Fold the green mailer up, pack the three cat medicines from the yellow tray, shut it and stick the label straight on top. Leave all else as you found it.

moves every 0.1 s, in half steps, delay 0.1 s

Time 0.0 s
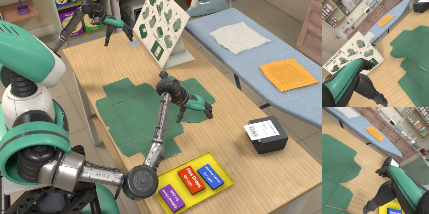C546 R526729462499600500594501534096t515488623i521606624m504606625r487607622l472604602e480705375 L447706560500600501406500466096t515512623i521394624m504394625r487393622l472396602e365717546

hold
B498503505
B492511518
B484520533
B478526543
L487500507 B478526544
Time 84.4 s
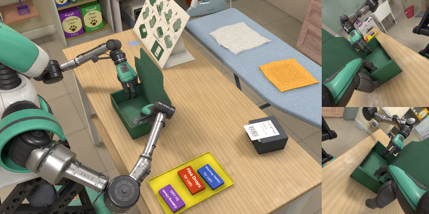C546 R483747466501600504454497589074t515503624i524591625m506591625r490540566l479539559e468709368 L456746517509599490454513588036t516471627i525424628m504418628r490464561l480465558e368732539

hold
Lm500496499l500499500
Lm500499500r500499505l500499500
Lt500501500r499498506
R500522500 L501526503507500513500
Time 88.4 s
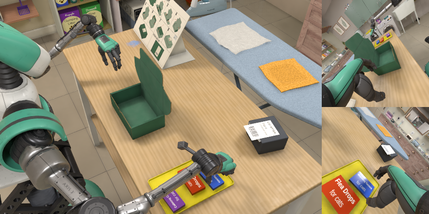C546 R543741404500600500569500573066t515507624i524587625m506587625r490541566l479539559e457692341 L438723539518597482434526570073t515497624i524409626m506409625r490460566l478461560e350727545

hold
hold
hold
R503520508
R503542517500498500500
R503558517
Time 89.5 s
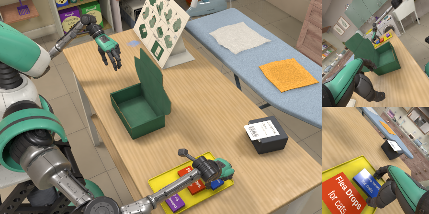C546 R543754407500600500568500573066t515506624i524587625m506587625r490541566l479539559e458697344 L438723539518597482434526570073t515497624i524409626m506409625r490460566l478461560e350727545

hold
hold
R498504499t500506500i500495500m500495501
R498500499
hold
Rt500505500i500495500m500495500
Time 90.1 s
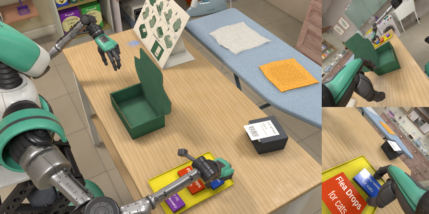C546 R543754407500600500568500573060t515510624i523584625m506585625r490541566l479539559e458697344 L438723539518597482434526570073t515497624i524409626m506409625r490460566l478461560e350727545

R499500497t500504500i500495500m500495500
Rt500504500i500495500m500495500
Rt500499500i501500500m500495500
R500500500i500501500m500495500
Rm500495500
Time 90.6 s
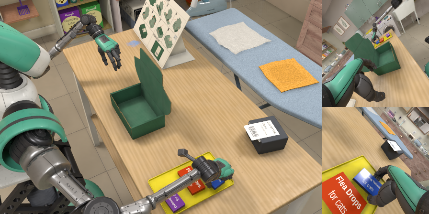C546 R543754407500600500568500573051t515513624i524580626m506579625r490541566l479539559e458697344 L438723539518597482434526570073t515497624i524409626m506409625r490460566l478461560e350727545

Rm500495500
Rm500498500
Rt500506500i500497500r500500499
Rt501512499i500495500m500497499r500500497l500500498
R498500499t501515498i500493499m500495498l501500497
Rm500494498r500500497
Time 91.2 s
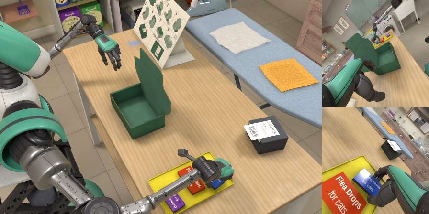C546 R543754407500600500568500573048t515514624i524579626m506575625r490541565l479539559e458697344 L438723539518597482434526570073t515497624i524409626m506409625r490460566l478461560e350727545

Rt500513498i499493499m500491498r500500497l501501497
hold
Rr500500497l500500498
Rr499500497l500500498
R500480500
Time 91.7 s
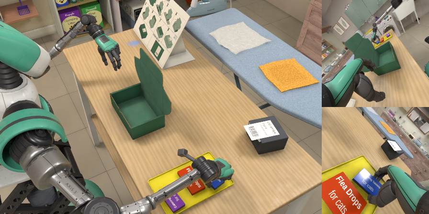C546 R543754406500600500568500573047t515515624i523578625m507574625r491541560l479540555e458697344 L438723539518597482434526570073t515497624i524409626m506409625r490460566l478461560e350727545

R497444501t501514498r500501497l500501498
R482420509
R453426521
R426446537500502500500r499501499l500501499
R410464547
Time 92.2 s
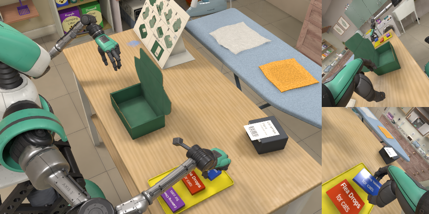C546 R537740409500600500568500573047t515515624i523578625m507574625r490541557l479541552e456693341 L438723539518597482434526570073t515497624i524409626m506409625r490460566l478461560e350727545

R403476552500502500500
R400482553r500501499l500500499
R398482552502502501500
R398482552
R399482555501502503500
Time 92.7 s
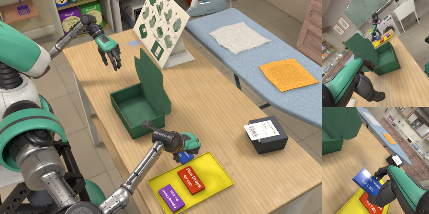C546 R513734422501600500570499572047t515515624i523578625m507574625r490543556l478542551e450686334 L438723539518597482434526570073t515497624i524409626m506409625r490460566l478461560e350727545

R400482557499502502500
R406482563
R415484572500502500500e535528533
R427488584
R437490596500502500500
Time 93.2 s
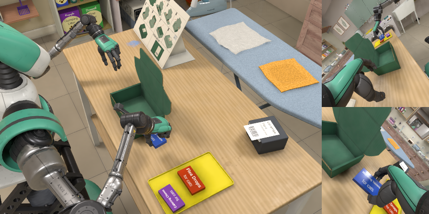C546 R490730438501600500571500570047t515515624i523578625m507574625r490543556l478542551e453688337 L438723539518597482434526570073t515497624i524409626m506409625r490460566l478461560e350727545

R446494603501502503500
R452496606
R456496606500502500500
R458496606
R458498606500502500500
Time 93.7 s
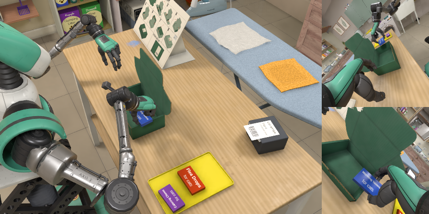C546 R477729464500600500572500569047t515515624i523578625m507574625r490543556l478542551e468702362 L438723539518597482434526570073t515497624i524409626m506409625r490460566l478461560e350727545

R458504606500502500500e520516622
R467526589
R481558560501502498500
R496588531
R505600512
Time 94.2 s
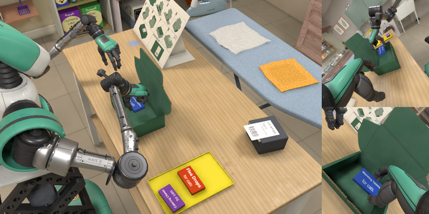C546 R470736486500600499574501568047t515515624i523578625m507574625r490543556l478542551e472708388 L438723539518597482433526570073t515497624i524409626m506409625r490460566l478461560e350727545

R507592504
R504570500502500501500
R501540498
R501518498
hold
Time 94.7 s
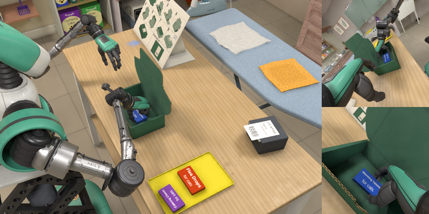C546 R471754486500600500574500568047t515515624i523578625m507574625r490543556l478542551e468716386 L438723539518597482434526570073t515497624i524409626m506409625r490460566l478461560e350727545

hold
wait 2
Rt501510499i500496500m499494499
Rt500503500i500499500m500498500
Rt500499500i500501500m500501500
Rt500499500i500501500
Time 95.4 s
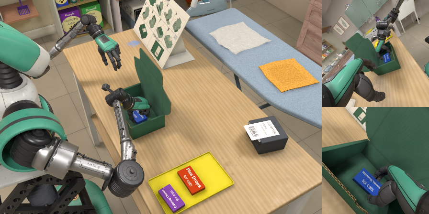C546 R471754486500600500574500568048t515514624i524578625m506575626r490543556l478542551e468716386 L438723539518597482434526570073t515497624i524409626m506409625r490460566l478461560e350727545

Rt500499500i500502500m500502500
Rt500498500i500503500m500502500
Rt500495500i500506500m500508500r500499501l500499501
Ri500504500m500509500r500497503
Rt500498500i500503500m500507500r500498506l501498505
Rr500499504l501499504
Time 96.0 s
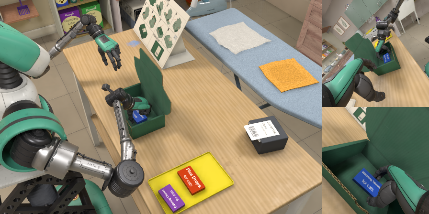C546 R471754486500600500574500568061t515508624i524584625m506584626r490541558l478541552e468716386 L438723539518597482434526570073t515497624i524409626m506409625r490460566l478461560e350727545

Rr500500503
Rr500500502l501499503
Rr500500502
Rr500500502l501499503
Rr500500502l500500502
Rr500500502
R496476498t500495500i500505500m500505500r500500502e508486502
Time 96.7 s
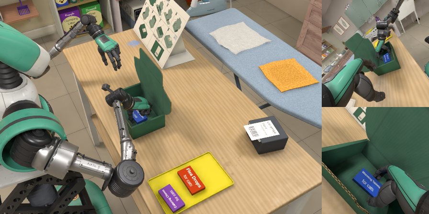C546 R471754486500600500574500568061t515509624i524585625m506585626r490540564l479539559e468716386 L438723539518597482434526570073t515497624i524409626m506409625r490460566l478461560e350727545

R495434497e516472508
R494398495l500500501e521462513
R494386490i500502500e520460514
R503404468500502500500
R519436436500504500500
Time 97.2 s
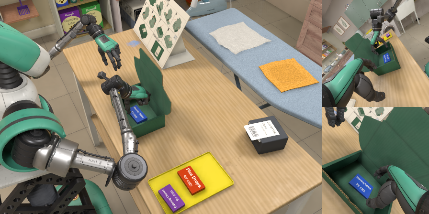C546 R470735485500600500574500568071t515504624i524590626m507590626r490540566l478539560e471710388 L438723539518597482434526570073t515497624i524409626m506409625r490460566l478461560e350727545

R532470409498506499500
R540490397499508502500
R542500394499508502500
R542504394500508500500e464464379
R542504394498508499500
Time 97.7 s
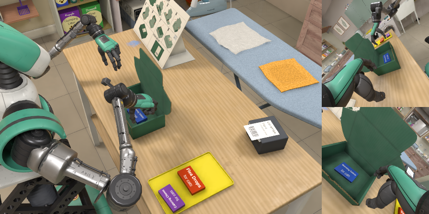C546 R478729462500600501578500563072t515504624i524590626m507590626r490540566l478539560e469704367 L438723539518597482434526570073t515497624i524409626m506409625r490460566l478461560e350727545

R544504394498508499500
R550506395499508502500
R560512398499510502500
R573518402500510500500
R583526410500510500500
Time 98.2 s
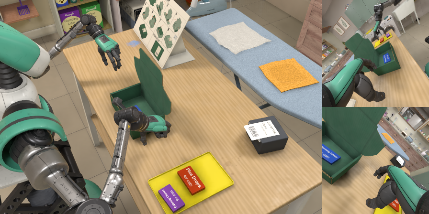C546 R491731436500600500582500557072t515504624i524590626m507590626r490540566l478539560e455691340 L438723539518597482434526570073t515497624i524409626m506409625r490460566l478461560e350727545

R592530414500510500500
R595532418500512500500
R597532419500512500500
R597534419498512499500
R576526437498508499500
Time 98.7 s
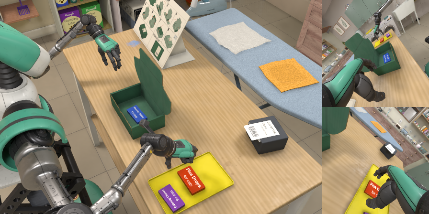C546 R514739414499600500587500549072t515504624i524590626m507590626r490540566l478539560e446682331 L438723539518597482434526570073t515497624i524409626m506409625r490460566l478461560e350727545

R539514466
R511504492501502498500
hold
hold
hold
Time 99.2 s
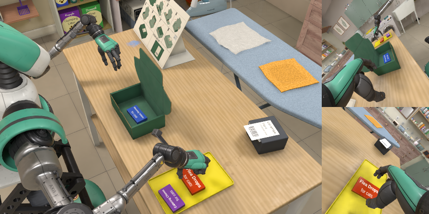C546 R521741408500600500589500546072t515504624i524590626m506590626r490540566l478539560e446682331 L438723539518597482434526570073t515497624i524409626m506409625r490460566l478461560e350727545

hold
R501522503500502500500
R503544504500504500500
R501558503
R503552499
R500540500
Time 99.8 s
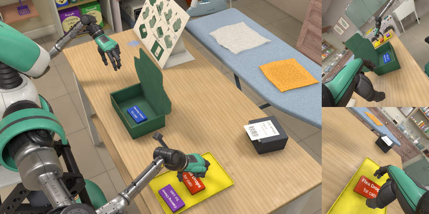C546 R522748408500600500589500545072t515504624i524590626m506590626r490540566l478539560e447685332 L438723539518597482434526570073t515497624i524409626m506409625r490460566l478461560e350727545

R500528500
hold
R498508499
hold
hold
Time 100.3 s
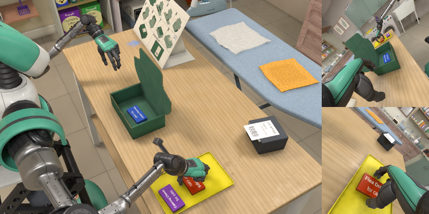C546 R522754408501600500589499545071t514504624i524590626m506590625r490540566l478539560e448687333 L438723539518597482434526570073t515497624i524409626m506409625r490460566l478461560e350727545

R498504499t501506500i500496500m500495500
R498500499
Ri500496500
Rt500506500i500496500m500495500
Rt500505500i500496500m500495500
Rt500505500i500495500m500495500
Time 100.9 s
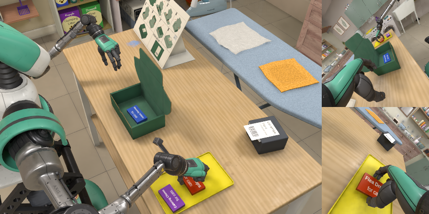C546 R522754408500600500589500545062t515508624i524586626m506585625r490540566l478539560e448686333 L438723539518597482434526570073t515497624i524409626m506409625r490460566l478461560e350727545

Rt500505500i500495500m500495500
Rt500505500i500495500m500495500
Rt500500501i500495500m500500501
Ri500499500m500501500
Rt500505500i500498500m500498500l500500499
Rt501511499i500497500m500495499r500500497l501501498
Rt501515498i499494499m500493498l501501497
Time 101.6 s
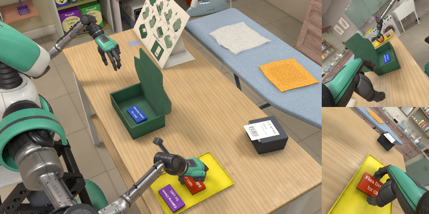C546 R522754408500600500589500545054t515511625i524579626m506580625r490540566l478539559e448686333 L438723539518597482434526570073t515497624i524409626m506409625r490460566l478461560e350727545

R500480500r500500497
R497442501t500514498i499492499m500493499r500500497l501500497
R484416514r500500497
R455420536500498500500r500500497l500500498
R430440555500496500500r500500497l500500498
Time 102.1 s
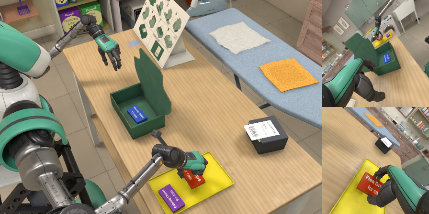C546 R520743410500600500589500545051t515513624i524579625m507579625r490540561l479539555e447684332 L438723539518597482434526570073t515497624i524409626m506409625r490460566l478461560e350727545

R417458568500496500500
R411468574499496502500r500501497l500501498
R411472576499496502500
R413474580500496500500e536532531
R417476586500496500500t501514498r500501499l500501499
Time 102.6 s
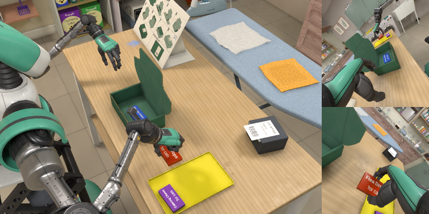C546 R499733427500600500588500548051t515513624i524579625m507579625r490541557l479540552e449686334 L438723539518597482434526570073t515497624i524409626m506409625r490460566l478461560e350727545

R424480594500496500500
R432488600499496502500
R443492606502496501500r499501499l500501499
R449496611502496501500e557552623
R451496612500496500500e549538630
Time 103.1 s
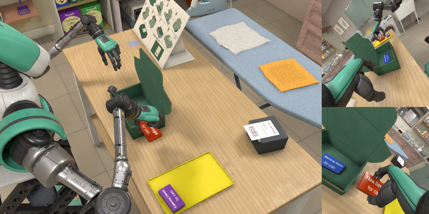C546 R482729452500600500586500551051t515513624i524579625m507579625r490542556l478542551e464700353 L438723539518597482433526570073t515497624i524409626m506409625r490460566l478461560e350727545

R451496612500496500500
R451496612500496500500
R453498613
R456508606500498500500
R464532594e495512591
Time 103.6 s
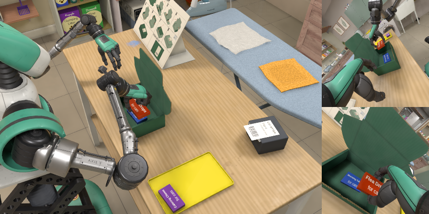C546 R470729480500600499585501553051t515513624i524579625m507579625r490542556l478542551e472707386 L438723539518597482434526570073t515497624i524409626m506409625r490460566l478461560e350727545

R478562567503498499500
R496588536503498499500
R504590511
R507574499
R504546497
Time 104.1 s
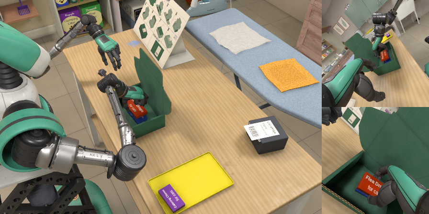C546 R467746492500600500584500554051t515513624i524579625m507579625r490542556l478542551e469713398 L438723539518597482434526570073t515497624i524409626m506409625r490460566l478461560e350727545

hold
R500504500
hold
hold
Rt502510499i500495499m499495499r500501500
Rt501503500i500498500m500498500
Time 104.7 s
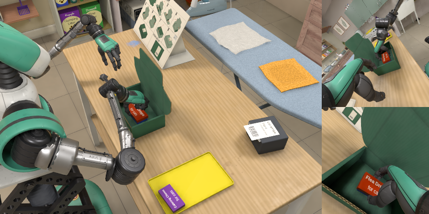C546 R467750492500600500584500554051t515513624i524579625m507579625r490542556l478542551e468716397 L438723539518597482434526570073t515497624i524409626m506409625r490460566l478461560e350727545

Rt500499500i500501500m500501500r500499500
Rt499499500i500501500m500502500r500499500
Rt499499500i500502500m500502500
Rt500498500i500503500m500503500
Rt500495500i500505500m500505500r500500501l500499501
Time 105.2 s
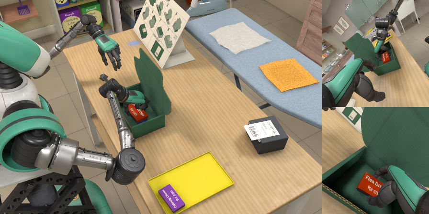C546 R467750492500600500584500554056t515511624i524581625m506581626r490542556l478542551e468716397 L438723539518597482434526570073t515497624i524409626m506409625r490460566l478461560e350727545

Rt500497500r500498503
Rr500499506l500499504
Rr500499504l501498506
Rr500500503
Rr500500502l500500503
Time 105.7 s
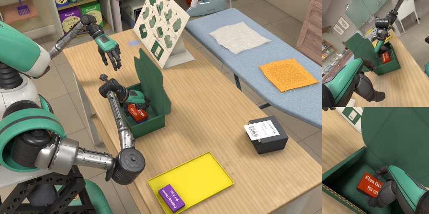C546 R467750492500600500584500554063t515508624i524585625m506586625r490540561l478540556e468716397 L438723539518597482434526570073t515497624i524409626m506409625r490460566l478461560e350727545

Rr500500502l500500502
Rr500500502
Rr500500502
Rr500500502l501500501
R496476498t500503500i500499500m500499500r500500502
R493434496t501508500i500496500m500496499r500501500l501500499e513474511
R495402488t500503500i500499500m500499500r500500501l500499500e519460512
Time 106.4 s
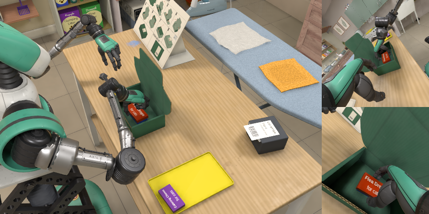C546 R467747492500600500584500554062t515509624i524585625m506585625r490540565l479540559e468715397 L438723539518597482434526570073t515497624i524409626m506409625r490460566l478461560e350727545

R501396476t500499500e520458501
R513420453
R527456424
R539488403
R544500394
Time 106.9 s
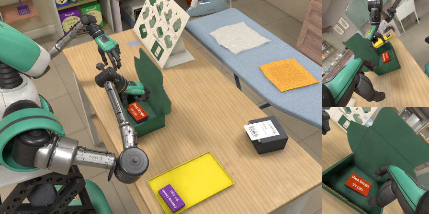C546 R470729481500600500584499554060t515510624i524584625m506585625r490540566l478539559e472708392 L438723539518597481434526570073t515497624i524409626m506409625r490460566l478461560e350727545

R544502394
R543502396e475470376
R543502396
R545502397
R544506394
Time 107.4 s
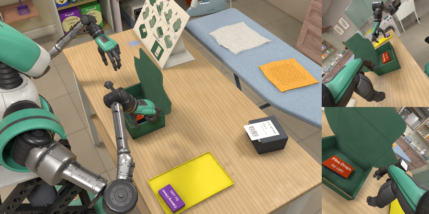C546 R481729454500600501584499554060t515509624i524584625m506585625r490540566l478539559e467703361 L438723539518597481434526570073t515497624i524409626m506409625r490460566l478461560e350727545

R545508393
R542512389
R543516387
R542522385
R541524382499500502500
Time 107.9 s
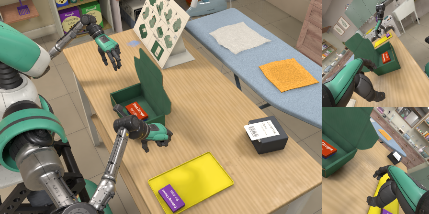C546 R491732427500600500584499554060t515509624i524584625m506585625r490540566l478539559e449685333 L438723539518597482434526570073t515497624i524409626m506409625r490460566l478461560e350727545

R539528381e416416462
R541528382
R541528382
R541528382
R532522404
